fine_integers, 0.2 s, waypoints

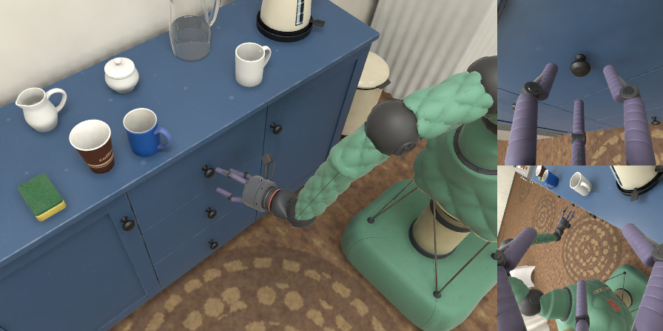R 461 -41 578, 25 81 -53, 85 -45 -28, 102. L 451 634 100, 94 24 -24, 17 -94 -28, 62. Camera -70 1036 1075, 43 -40 -81, -65 -76 4
46083,-4075,57797,-20273,-10171,-8706,10194,45093,63401,10035,-22402,469,-16910,6202

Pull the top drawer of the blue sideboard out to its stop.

46094,-4136,57782,-20263,-10170,-8721,10197,47727,64352,9275,-22543,429,-16872,5399
